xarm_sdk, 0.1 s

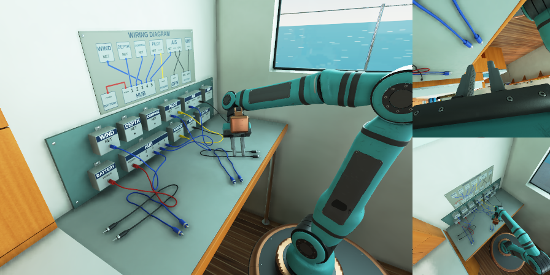R 384 6 98, -37 60 -71, -85 -52 0, 24. Camera 107 696 531, 47 -76 -44, -86 -51 -4
arm.set_servo_cartesian([384.5, 5.9, 98.0, 179.7, 45.1, -58.7])
arm.set_gripper_position(187)

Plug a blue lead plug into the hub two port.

arm.set_servo_cartesian([388.0, 10.7, 78.0, 179.6, 45.1, -54.2])
